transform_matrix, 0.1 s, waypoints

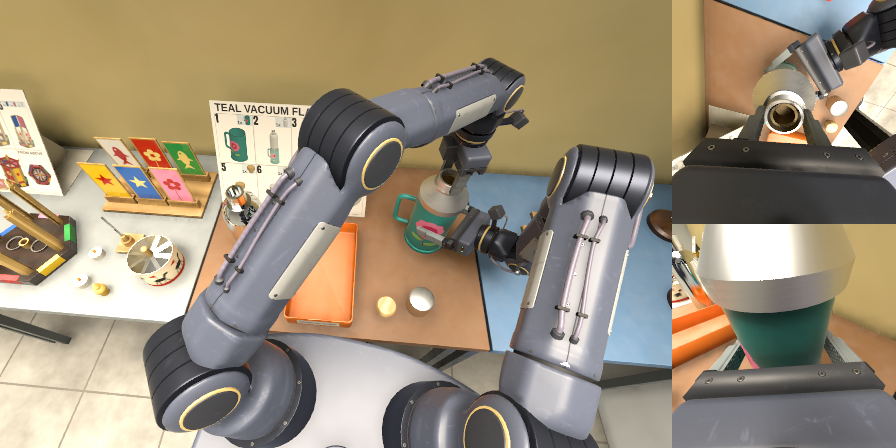R 539 -126 105, 45 85 -27, 88 -47 0, 103. L 541 -126 253, 0 0 -100, -94 -34 0, 53. Base. Head 13 58. Camera 41 14 798, 51 12 -85, 22 -97 0
right matrix: 0.129 0.884 0.450 0.539 0.239 -0.468 0.851 -0.126 0.962 -0.002 -0.272 0.105; gripper: 0.103
left matrix: 0.342 -0.940 -0.002 0.541 -0.940 -0.342 -0.002 -0.126 0.001 0.002 -1.000 0.253; gripper: 0.053
base: 0.000 0.000 0.000
head: 0.226 1.012

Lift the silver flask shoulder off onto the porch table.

right matrix: 0.136 0.880 0.455 0.539 0.244 -0.475 0.846 -0.126 0.960 -0.004 -0.279 0.106; gripper: 0.093
left matrix: 0.338 -0.941 -0.003 0.541 -0.941 -0.338 -0.002 -0.127 0.001 0.003 -1.000 0.257; gripper: 0.043
base: 0.000 -0.001 0.000
head: 0.223 1.009
